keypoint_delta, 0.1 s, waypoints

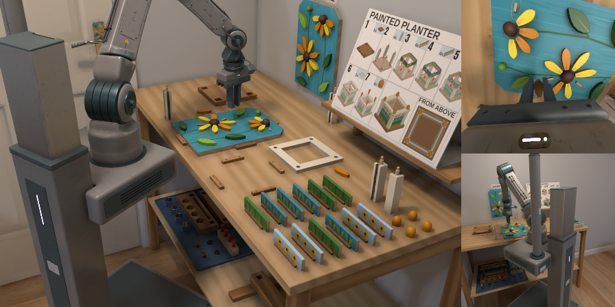R 7 662 1572, 0 100 0, -74 0 -67, 18. Base. Camera 739, 0 48 88, 100 1 0

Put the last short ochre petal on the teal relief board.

R545501463490501483511501515 B500500500
